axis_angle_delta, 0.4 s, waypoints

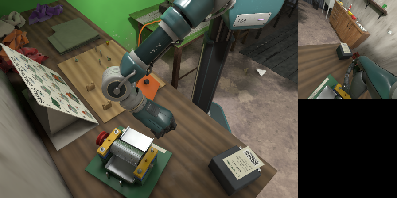R 500 -391 998, 0 3 -100, 38 92 3, 3, tips 18 33 106, 18 59 108, 6 45 63, -10 42 56, -22 42 51. Base. Camera 837 -440 1556, -64 4 -77, 8 100 -2

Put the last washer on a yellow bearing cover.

position: 2.5 -2.5 -7.0; rotation: -0.06 -0.04 -1.00 12.8; gripper: 0.0; thumb: 0.0 0.4 -0.2; index: 0.1 -0.5 -0.2; middle: 0.0 0.0 0.0; ring: 0.0 0.0 0.0; little: 0.0 0.0 0.0
base: 0.0 0.0 0.0
